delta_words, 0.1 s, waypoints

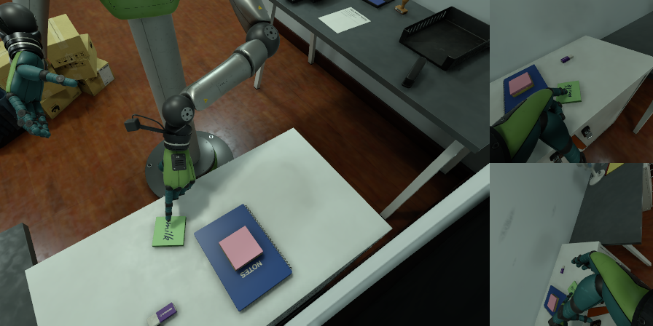R -379 425 419, 84 21 -50, -54 40 -74, 96, tips 15 -12 123, 21 106 124, 4 106 125, -13 107 122, -28 104 102. L -204 676 362, -39 92 -4, -32 -10 94, 96, tips 13 31 114, 23 -124 115, 6 -44 74, -10 -40 66, -22 -39 60. Camera 714, 1 83 56, 100 -1 0

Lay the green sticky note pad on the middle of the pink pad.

R right 0 L right 7 up 1 near 20 tipaway 0 close 30t502477511i492523510m500500500r500500500l500501500
